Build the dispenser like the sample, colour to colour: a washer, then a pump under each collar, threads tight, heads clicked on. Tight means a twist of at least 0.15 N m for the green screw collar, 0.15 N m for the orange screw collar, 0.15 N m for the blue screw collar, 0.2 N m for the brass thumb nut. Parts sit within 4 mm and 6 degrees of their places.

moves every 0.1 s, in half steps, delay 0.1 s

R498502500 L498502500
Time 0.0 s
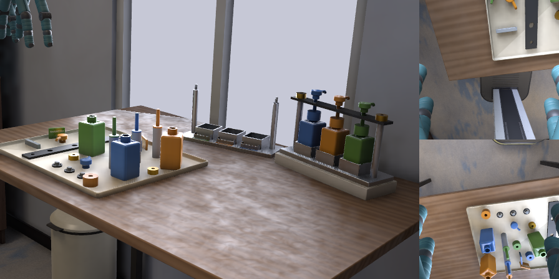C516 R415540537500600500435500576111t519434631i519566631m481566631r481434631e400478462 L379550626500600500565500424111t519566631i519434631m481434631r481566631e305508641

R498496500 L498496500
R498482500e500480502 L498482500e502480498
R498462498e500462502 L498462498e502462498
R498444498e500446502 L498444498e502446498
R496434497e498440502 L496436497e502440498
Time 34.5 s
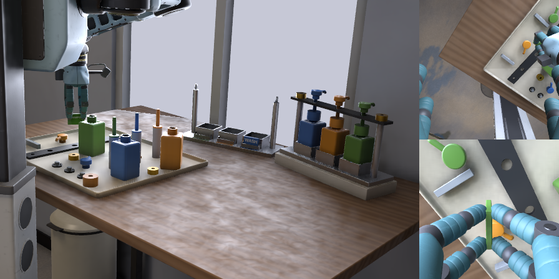C516 R423601638500600501526501403001t518491631i519509631m481509631r481491631e484518600 L377535644500600500600500491111t519566631i519434631m481434631r481566631e314492602

R659478505498542500500e611472451
R661486509498542500500
R660490513498542500500
R659494517498542500500
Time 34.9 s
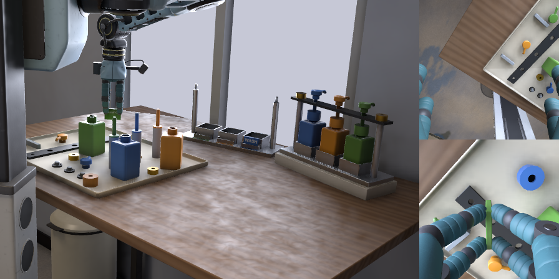C516 R448598640499600500504500400001t518491631i519509631m481509631r481491631e502515592 L377535644500600500600500491111t519566631i519434631m481434631r481566631e314492602

R659496521500542498500
R658500525500542498500
R657504529500542498500
R655508532500542498500
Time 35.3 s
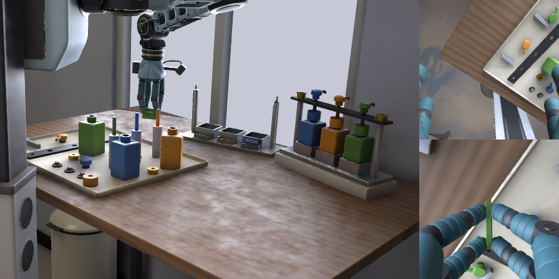C516 R473597644499600500481500402001t518491631i519509631m481509631r481491631e512515583 L377535644500600500600500491111t519566631i519434631m481434631r481566631e314492602

R652512540500542498500
R646516547500540498500
R625520552500536498500
R593522553500526498500
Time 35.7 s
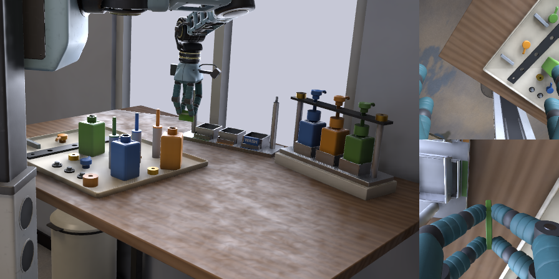C516 R497599651499600500459499409001t518491631i519509631m481509631r481491631e514518581 L377535644500600500600500491111t519566631i519434631m481434631r481566631e314492602

R556522543500516498500
R526514526
R508506511502504498500
R500502502
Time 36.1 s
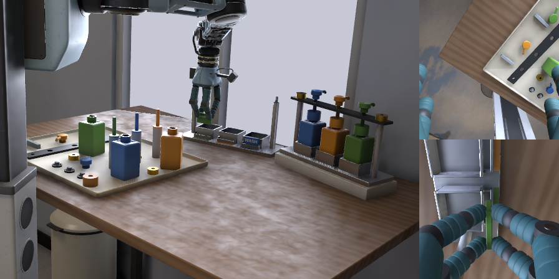C516 R504602657499600499453499412001t518491631i519509631m481509631r481491631e510521585 L377535644500600500600500491111t519566631i519434631m481434631r481566631e314492602

hold
hold
hold
hold
R496500499
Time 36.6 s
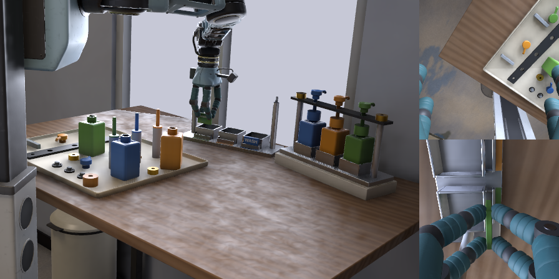C516 R504602657500600500453500412001t518491631i519509631m481509631r481491631e510521585 L377535644500600500600500491111t519566631i519434631m481434631r481566631e314492602

hold
hold
R496500497
hold
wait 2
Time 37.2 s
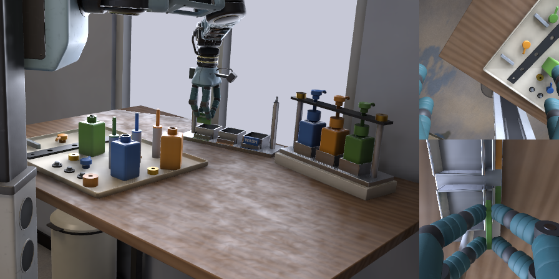C516 R503602657500600500453500412001t518491631i519509631m481509631r481491631e510521585 L377535644500600500600500491111t519566631i519434631m481434631r481566631e314492602

R499516496
R499530494
R499538496
R498534498
R498530498
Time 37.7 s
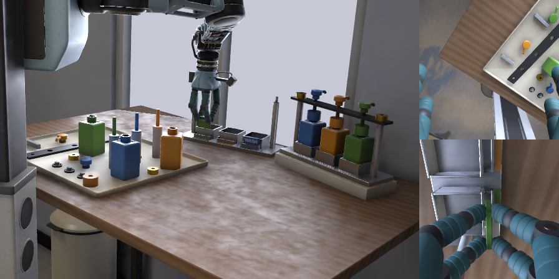C516 R503606657500600500453500412001t518491631i519509631m481509631r481491631e509523586 L377535644500600500600500491111t519566631i519434631m481434631r481566631e314492602

R498526498
R500518498
hold
R498504498
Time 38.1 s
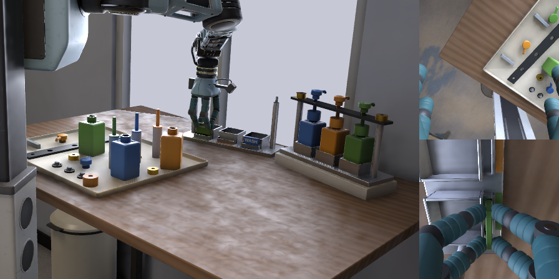C516 R503610657500600500453500412001t518491631i519509631m481509631r481491631e508525586 L377535644500600500600500491111t519566631i519434631m481434631r481566631e314492602

hold
hold
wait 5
Rt500503499i500495498m500495498r500504498
Rt501500500i500500499m500501500r500501500
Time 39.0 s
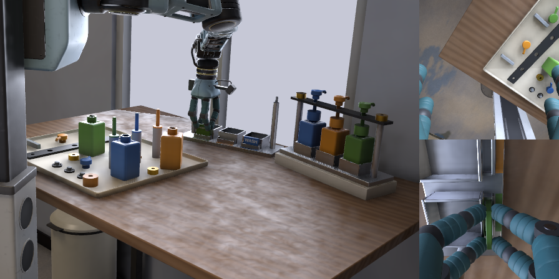C516 R503610657500600500453500412001t518491631i519509631m481509631r481491631e508525586 L377535644500600500600500491111t519566631i519434631m481434631r481566631e314492602

Rt500498500i500502500m500502500r500498500
Rt500496500i500504500m500504500r500496500
Rt500494500i500506500m500505500r500494500
Rr500496500
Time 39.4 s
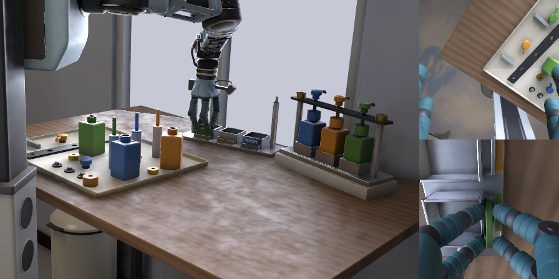C516 R503610657500600500453500412009t519487631i519513632m481513631r481487631e508525586 L377535644500600500600500491111t519566631i519434631m481434631r481566631e314492602

Rt500498500i500503500
Rm500501500
R497490495e499486504
R495472493i500499500e509478495
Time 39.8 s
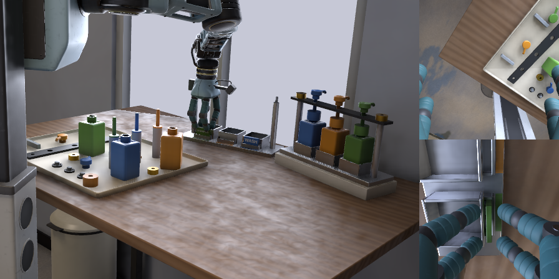C516 R503610657500600500453500412014t519485631i519516632m481515631r481485631e508525586 L377535644500600500600500491111t519566631i519434631m481434631r481566631e314492602

R477462476500504500500e520464487
R451468452500508500500e533464473
R424484429500512500500e536468467
R410502415500514500500e534482465
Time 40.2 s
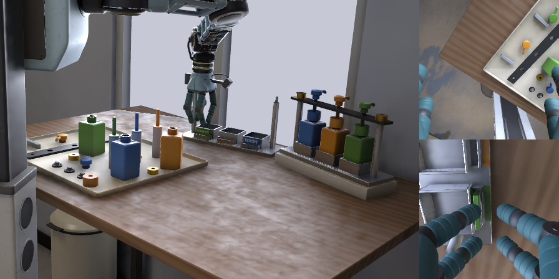C516 R498605651500600501450501414013t519485631i519515632m481515631r481485631e513519582 L377535644500600500600500491111t519566631i519434631m481434631r481566631e314492602

R412510417498514500500e525488472
R426514432498510502500
R449512451498508502500
R470510471
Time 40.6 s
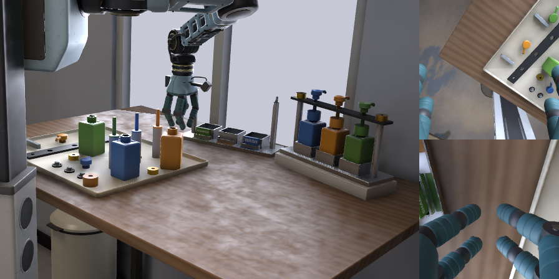C516 R485606640500600500444501417013t519485631i519515632m481515631r481485631e516518579 L377535644500600500600500491111t519566631i519434631m481434631r481566631e314492602

hold
hold
hold
hold
hold
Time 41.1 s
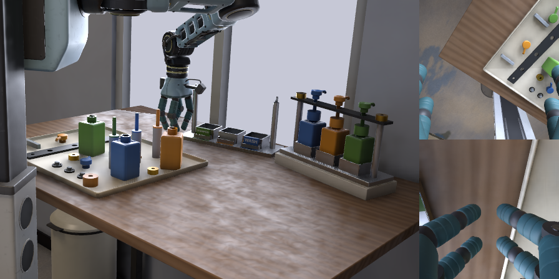C516 R484607639500600500443500418013t519485631i519515632m481515631r481485631e516518578 L377535644500600500600500491111t519566631i519434631m481434631r481566631e314492602

R498494500 L498496498
R498490500e498488502 L498490498e504492503
R498488498e498484502 L498488498e504490503
R500492498
hold
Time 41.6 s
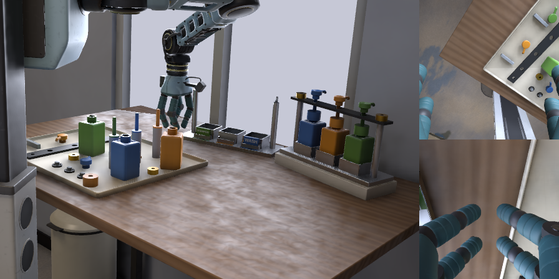C516 R484605639500600500443500418013t519485631i519515632m481515631r481485631e516516578 L377533644500600500600500491111t519566631i519434631m481434631r481566631e314491602

hold
hold
B499497500
R498500498 B497488500
B493474500
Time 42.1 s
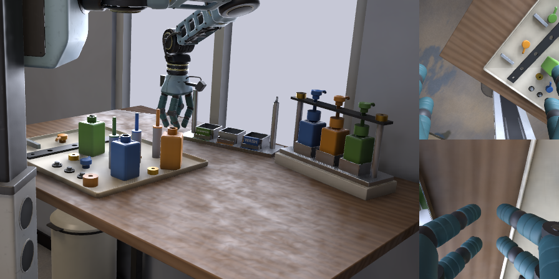C516 R484605639500600500443500418013t519485631i519515632m481515631r481485631e518516578 L377533644500600500600500491111t519566631i519434631m481434631r481566631e315491602

B489460500
B486450500
B485445500
B485446501
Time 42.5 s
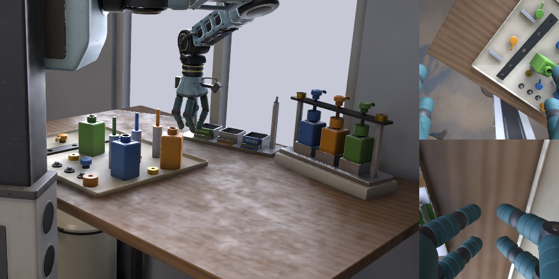C516 R504605631500600500443500418013t519485631i519515632m481515631r481485631e536516571 L397533636500600500600500491111t519566631i519434631m481434631r481566631e334491595

B487453501
B490464500
B494479500
hold
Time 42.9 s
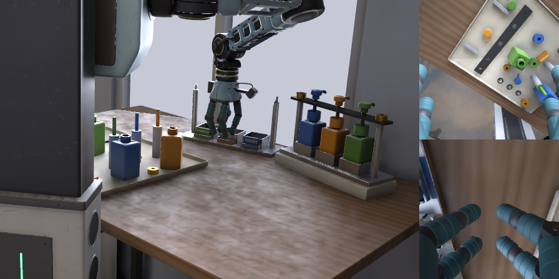C516 R519605625499600500444500417013t519485631i519515632m481515631r481485631e551516566 L412533630500600500600500491111t519566631i519434631m481434631r481566631e348491589

hold
hold
hold
hold
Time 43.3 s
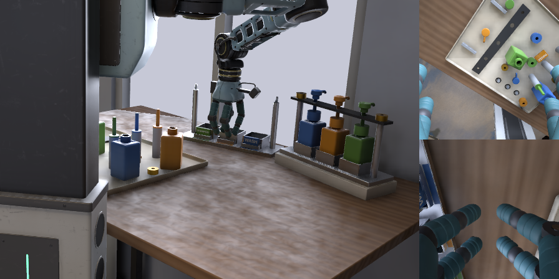C516 R518605626500600500444500417013t519485631i519515632m481515631r481485631e551516566 L411533631500600500600500491111t519566631i519434631m481434631r481566631e348491589

hold
hold
hold
hold
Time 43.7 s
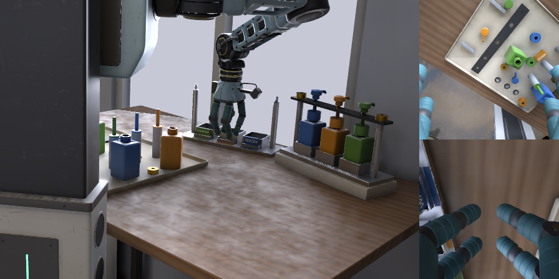C516 R519605625500600500444500417013t519485631i519515632m481515631r481485631e551516565 L412533630500600500600500491111t519566631i519434631m481434631r481566631e348491589

R482478485
R465458466500502500500
R433442439500504500500
R406438414500504500500
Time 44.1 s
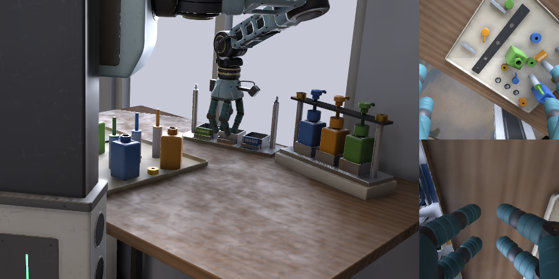C516 R516602623500600500443500418013t519485631i519515632m481515631r481485631e553513564 L412533631500600500600500491111t519566631i519434631m481434631r481566631e348491589

R385444397500506500500
R376452387500506500500
R370462384500506500500e485482518
R371468382498506500500e470482536
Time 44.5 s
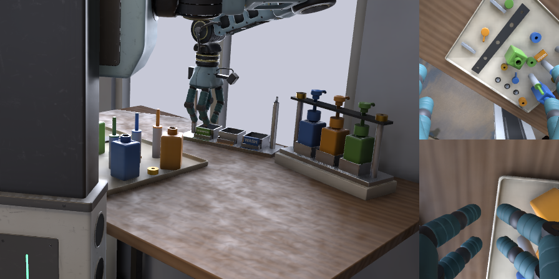C516 R499593608500600501441501420013t519485631i519515632m481515631r481485631e553510562 L412533631500600500600500491111t519566631i519434631m481434631r481566631e348491589

R369474380498506500500e455484552
R369478378498506502500e444486562
R367486378498506502500
R371492382498506502500
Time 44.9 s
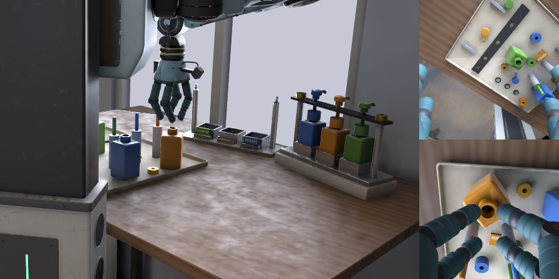C516 R478588590501600501438501422013t519485631i519515632m481515631r481485631e545508571 L412533631500600500600500491111t519566631i519434631m481434631r481566631e349491589

R389504397
R413512420498504502500
R448514447
R472510471
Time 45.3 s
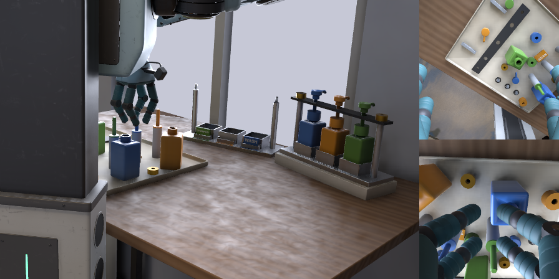C516 R461588575501600500436501423013t519485631i519515632m481515631r481485631e532510582 L411533631500600500600500491111t519566631i519434631m481434631r481566631e348491589

hold
hold
hold
R500502498
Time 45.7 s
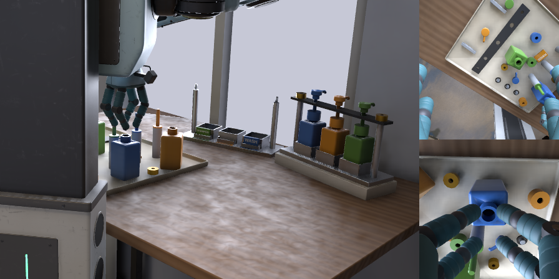C516 R459589572500600500436500423013t519485631i519515632m481515631r481485631e531511583 L412533631500600500600500491111t519566631i519434631m481434631r481566631e348491589

hold
hold
R502504498
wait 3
R502524498502498500500t500495500i500506500m500505500r500494500
R502544498502496500500t500483500i500518500m500517500r500483500
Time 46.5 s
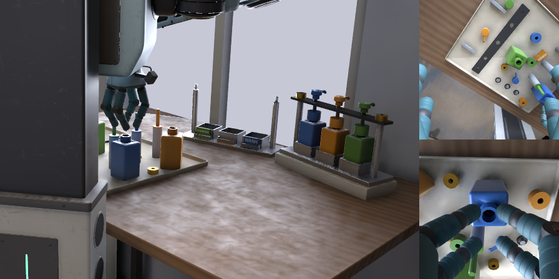C516 R459589572500600500436500423014t519485631i519515632m481515631r481485631e531511582 L412533631500600500600500491111t519566631i519434631m481434631r481566631e348491589

R503564496t500475500i500525500m500525500r500475500e493526505
R503568496e489526506
R502560498e489526504
R500546498
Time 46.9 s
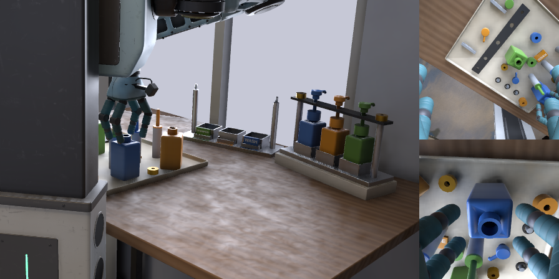C516 R460598572500600500437500422060t519461631i519537632m481537632r481463631e529516583 L412533631500600500600500491111t519566631i519434631m481434631r481566631e349491589

R500528498
hold
hold
hold
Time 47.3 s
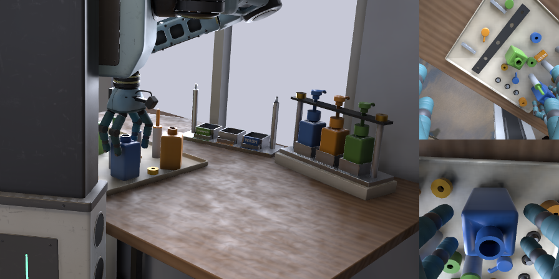C516 R460603572500600500437500422064t519459631i519540632m481541631r481460631e528518584 L412533631500600500600500491111t519566631i519434631m481434631r481566631e348491589

hold
Rt500512500i500489500m500489500r500512500
hold
Rt500511500i500489500m500488500r500512500
Rt500503499i500495499m500495499r500505499
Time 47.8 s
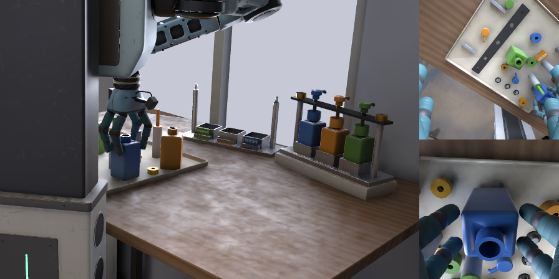C516 R460603572500600500437500422047t519469631i519532632m481532632r481469631e528518583 L412533631500600500600500491111t519566631i519434631m481434631r481566631e348491589

Rt500508498i500486497m500487497r500513497
Rt500514496i500477493m500478494r500522494
R502484500t500516495i500474492m500475492r500525492
R504454503t500516496m500476493
R512418514r500524493
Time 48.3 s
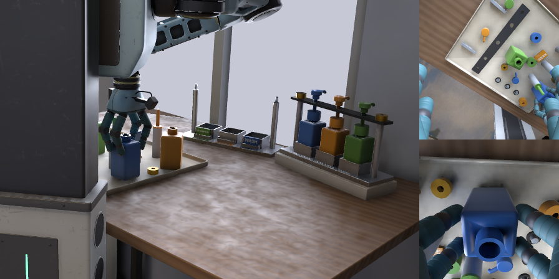C516 R460602573500600500437501422044t519471630i519531631m481531631r481470631e529517583 L412533631500600500600500491111t519566631i519434631m481434631r481566631e348491589

R524386528500498500500
R544374554500496500500
R564382579498494500500
R581404600498492500500e578448431
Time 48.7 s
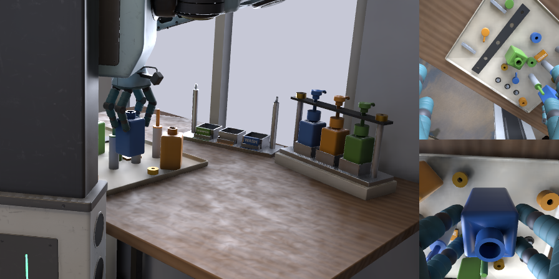C516 R464585578500600501438501422044t519471630i519531631m481531631r481470631e539507577 L412533631500600500600500491111t519566631i519434631m481434631r481566631e348491589

R595432618500492500500e565468435
R603456628500492500500
R606478634500492500500
R608496636500492498500
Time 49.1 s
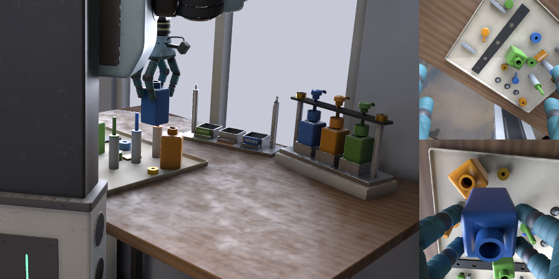C516 R478574597499600500441499419044t519471630i519531631m481531631r481470631e548503568 L412533631500600500600500491111t519566631i519434631m481434631r481566631e348491589

R610510637502492498500
R610520635502490498500
R610528635502490498500
R611536633502490498500e478514527
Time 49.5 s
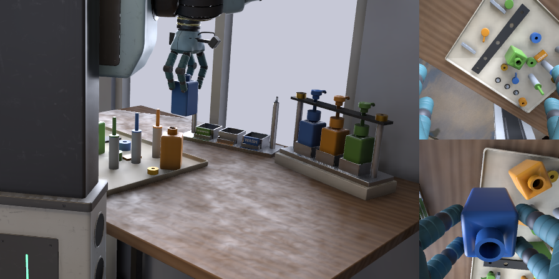C516 R495575618499600499445499416044t519471630i519531631m481531631r481470631e549506567 L412533631500600500600500491111t519566631i519434631m481434631r481566631e348491589

R609542633502492498500e465520539
R607550632502492498500
R605556630503492496500
R593560616503492496500
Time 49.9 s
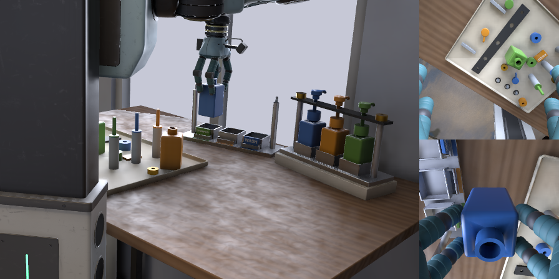C516 R512581640499600499450498414044t519471630i519531631m481531631r481470631e543510574 L412533631500600500600500491111t519566631i519434631m481434631r481566631e348491589

R575558591
R551546561
R528530531504498499500
hold
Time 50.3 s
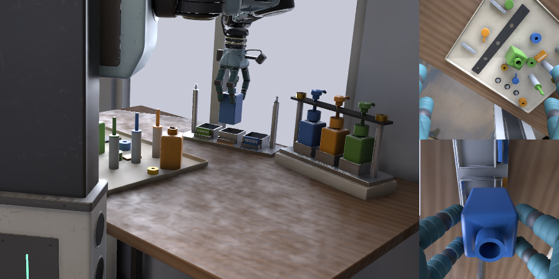C516 R523589654499600499452498412044t519471630i519531631m481531631r481470631e533517581 L412533631500600500600500491111t519566631i519434631m481434631r481566631e348491589

R504506503
hold
hold
R500502498500500498500
